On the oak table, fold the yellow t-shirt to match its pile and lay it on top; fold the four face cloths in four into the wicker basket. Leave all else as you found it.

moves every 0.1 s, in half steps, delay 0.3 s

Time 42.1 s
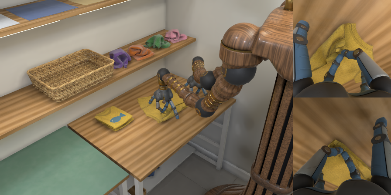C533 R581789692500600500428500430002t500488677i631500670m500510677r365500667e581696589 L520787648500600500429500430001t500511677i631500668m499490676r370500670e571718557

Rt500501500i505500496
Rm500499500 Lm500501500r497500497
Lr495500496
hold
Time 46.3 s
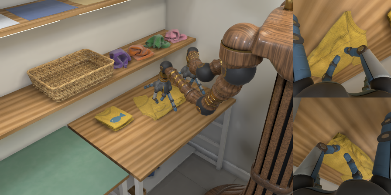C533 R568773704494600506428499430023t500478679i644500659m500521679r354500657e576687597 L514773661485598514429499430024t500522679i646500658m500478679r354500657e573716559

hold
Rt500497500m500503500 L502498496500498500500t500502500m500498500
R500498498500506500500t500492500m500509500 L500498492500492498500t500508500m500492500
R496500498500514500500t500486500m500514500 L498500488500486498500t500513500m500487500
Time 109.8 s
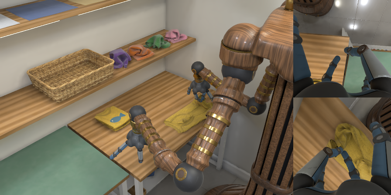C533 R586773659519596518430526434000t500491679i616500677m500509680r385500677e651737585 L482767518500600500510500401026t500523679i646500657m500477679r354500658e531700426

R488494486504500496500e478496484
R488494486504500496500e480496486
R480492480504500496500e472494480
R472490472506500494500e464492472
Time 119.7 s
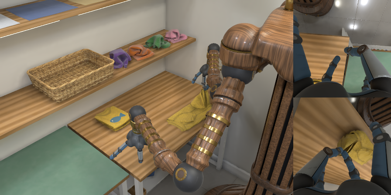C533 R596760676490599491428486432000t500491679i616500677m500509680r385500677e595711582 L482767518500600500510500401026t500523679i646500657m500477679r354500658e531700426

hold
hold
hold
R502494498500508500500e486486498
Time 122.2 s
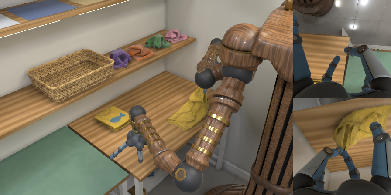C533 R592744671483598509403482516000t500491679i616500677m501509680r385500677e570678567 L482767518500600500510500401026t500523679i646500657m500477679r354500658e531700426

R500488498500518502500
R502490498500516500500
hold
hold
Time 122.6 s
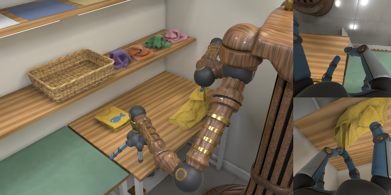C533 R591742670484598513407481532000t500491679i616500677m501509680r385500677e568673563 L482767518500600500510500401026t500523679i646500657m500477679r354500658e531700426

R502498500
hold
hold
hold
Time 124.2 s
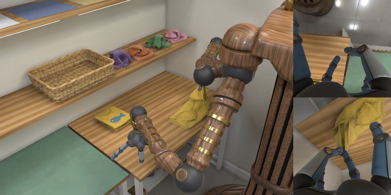C533 R591740670485598514410480540000t500491679i616500677m502509680r385500677e567671562 L484767518500600500511500401026t500523679i646500657m500477679r354500658e532701426

L528512508504494498500e524520504
L528512508504494498500e526522508
L532514512504494498500e526520508
L536514516504494498500e526520508
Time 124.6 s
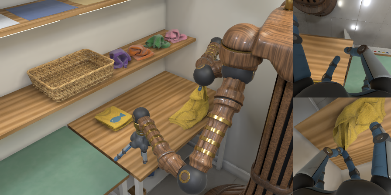C533 R591740670485598514410480540000t500491679i616500677m502509680r385500677e567671562 L488770519502600502514502401026t500523679i646500657m500477679r354500658e535703425

L538512518504494498500e528522510
L538510520506492496500e532524510
L540512522508490496500e534524512
L542510526508490496500e536526514
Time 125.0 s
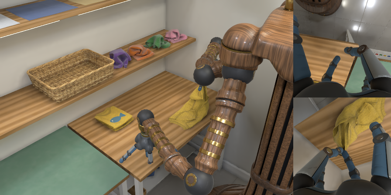C533 R591740670485598514410480540000t500491679i616500677m502509680r385500677e567671562 L495773522503600506519505402026t500523679i646500657m500477679r354500658e542708427

L544508530508492498500e538528518
L544506536508492498500e538528520
L542502540510490496500e540528524
L542498544510488496500e542530526
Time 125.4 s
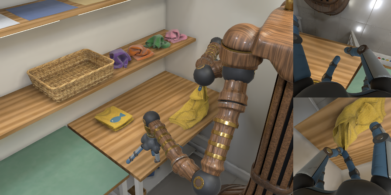C533 R591740670485598514410480540000t500491679i616500677m502509680r385500677e567671562 L503776527505599511526509404026t500523679i646500657m500477679r354500658e550713429

L542496546510488498500e542530528
L540492552512488498500e542530532
L538486556514488498500e542528536
L536482560514488498500e542528540
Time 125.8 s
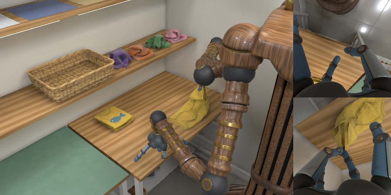C533 R591740670485598514410480540000t500491679i616500677m502509680r385500677e567671562 L512777536506598519534516407026t500523679i646500657m500477679r354500658e559719433

L532478562514486498500e540528542
L528476562514486498500e538528546
L524476560514490500500e538526548
L522480556512492502500e536524548
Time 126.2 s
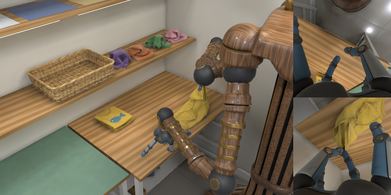C533 R591740670485598514410480540000t500491679i616500677m502509680r385500677e567671562 L520774549505596529542524413026t500523679i646500657m500477679r354500658e569725441

L520490550508494502500e532522548
L520502542502498504500e530518548
L520514534498504504500e528516548
L518522528494508506500e526514548
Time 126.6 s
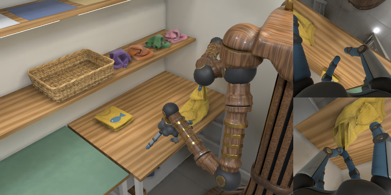C533 R591740670485598514410480540000t500491679i616500677m502509680r385500677e567671562 L525770562503592538550532420026t500523679i646500657m500477679r354500658e577731450

L516524528492508506500e522514548
L516522530492510508500e520514550
L514520530490510508500e518512552
L510514532490510510500e514510552
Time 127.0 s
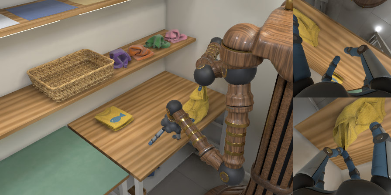C533 R591740670485598514410480540000t500491679i616500677m502509680r385500677e567671562 L529773570500593538547533418026t500523679i646500657m500477679r354500658e584735460

L506510534490512510500e510510552
L500508534490512512500e506510552
L496504534490512512500e502508552
L492500534490512514500e498506552
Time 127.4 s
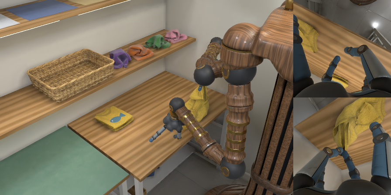C533 R591740670485598514410480540000t500491679i616500677m502509680r385500677e567671562 L531777577497595531539530413026t500523679i646500657m500477679r354500658e588737470

L486496532490512516500e496504550
L482492530488512516500e490504550
L478490528488512516500e486502550
L472488528488512518500e482502546
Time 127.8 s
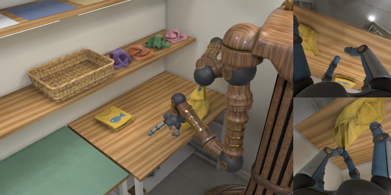C533 R591740670485598514410480540000t500491679i616500677m502509680r385500677e567671562 L529779585491596525528526408026t500523679i646500657m500477679r354500658e589739482

L468484526486512520500e478500544
L464478526486512518500e474498544
L460474526490510514500e468498544
L456470530496508510500
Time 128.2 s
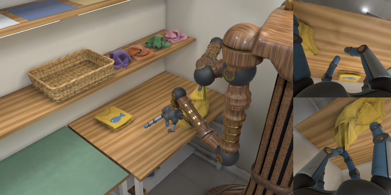C533 R591740670485598514410480540000t500491679i616500677m502509680r385500677e567671562 L523777591481597517516520403026t500523679i646500657m500477679r354500658e586739492

L452466536500508504500
L450460540506506500500
L448460536508504496500e438490534
L452464530510502492500e432488526
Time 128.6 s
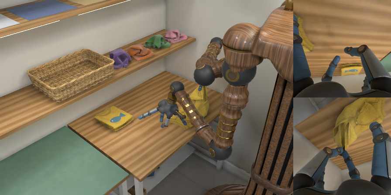C533 R591740670485598514410480540000t500491679i616500677m502509680r385500677e567671562 L514772597471595512506514401026t500523679i646500657m500477679r354500658e579739501

L460476522510494486500e434486518
L472490516510484480500e438484514
L482504510508474472500e442484506
L492512502508468468500e444486500
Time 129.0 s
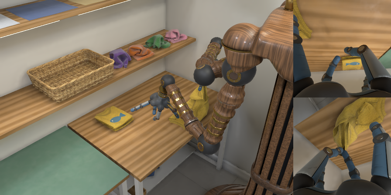C533 R591740670485598514410480540000t500491679i616500677m502509680r385500677e567671562 L502764605474595517503518402026t500523679i646500657m500477679r354500658e566737508

L500512498506466466500e448486494
L504508496504468468500e448486492
L504498496504474470500e450484490
L506488498504482476500e450484486
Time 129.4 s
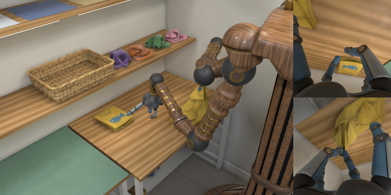C533 R591740670485598514410480540000t500491679i616500677m502509680r385500677e567671562 L498764608490598520525522406026t500523679i646500657m500477679r354500658e554734510

L510480500504488480500e452484484
L514476498504494482500e454484482
L514476496504498486500e456482478
L514478492504500488500e456482474
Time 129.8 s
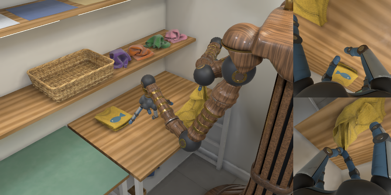C533 R591740670485598514410480540000t500491679i616500677m502509680r385500677e567671562 L499765607507597522547516413026t500523679i646500657m500477679r354500658e544731507

L512478488502504490500e456482474
L506480484502508494500e456480472
L498482480502514502500e454476470
L488484478502522508500e450472468
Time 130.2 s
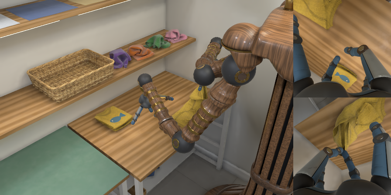C533 R591740670485598514410480540000t500491679i616500677m502509680r385500677e567671562 L502760606516595525552513415026t500523679i646500657m500477679r354500658e535728501

L482486476502528514500e450470466
L480490472500530516500e452470466
L480494468498530516500e454470464
L482498466498530516500e458468464
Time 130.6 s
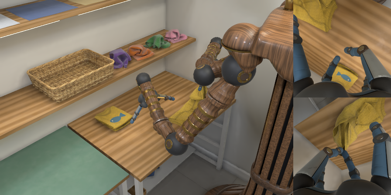C533 R591740670485598514410480540000t500491679i616500677m502509680r385500677e567671562 L501756602518595524542515411026t500523679i646500657m500477679r354500658e526723494

L484500464496528516500e464468462
L486504462496528514500e468470464
L488508460494526510500e470472464
L490508458494524508500e472472464
